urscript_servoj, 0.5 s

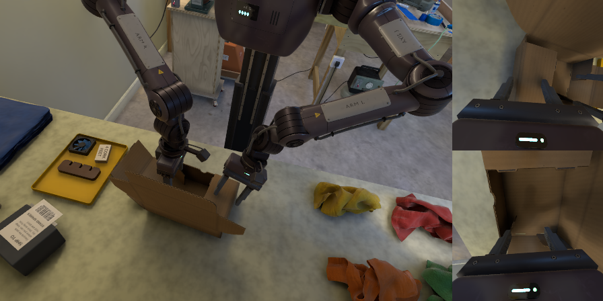R joints 87 19 -118 84 -61 0 61, 475 -87 82, -1 -1 -100, 100 8 -1, 70. L joints 74 42 -109 106 -37 -28 149, 476 83 90, 36 -27 -90, 9 -94 32, 59. Torso joints 853. Base. Camera 897 148 741, -66 -15 -74, -34 93 12
servoj([1.5136, 0.3307, -2.0665, 1.4748, -1.0625, 0.0017, 1.0718]) # right
rq_move(93) # right
servoj([1.2964, 0.7389, -1.8945, 1.8450, -0.6514, -0.4832, 2.5981]) # left
rq_move(118) # left
set_torso([0.853])
set_base([0.000, 0.000, 0.0000])

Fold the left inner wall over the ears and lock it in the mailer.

servoj([1.5515, 0.3920, -2.0508, 1.5446, -1.0785, -0.0108, 1.0785]) # right
rq_move(37) # right
servoj([1.2951, 0.7353, -1.8946, 1.8419, -0.6543, -0.4815, 2.5995]) # left
rq_move(117) # left
set_base([0.000, 0.000, 0.0002])
